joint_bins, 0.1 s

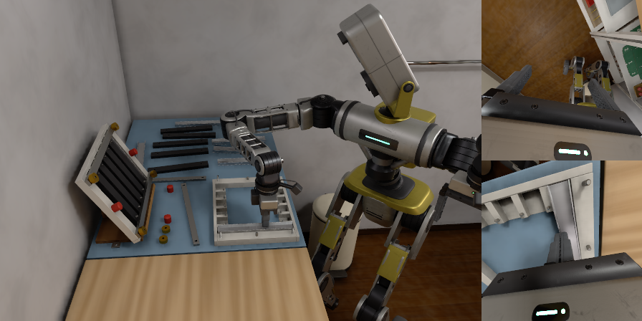R joints 78 48 -79 114 -97 95 -71, 401 -179 31, 0 0 -100, 70 72 0, 1. L joints 125 75 -91 123 117 -112 50, 300 300 222, 0 0 -100, -7 -100 0, 110. Torso joints 324. Base. Camera 1129 361 818, -64 -56 -53, -66 75 0

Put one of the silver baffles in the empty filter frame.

127 128 128 128 127 127 128 0 128 128 128 128 128 128 128 255 128 128 128 128
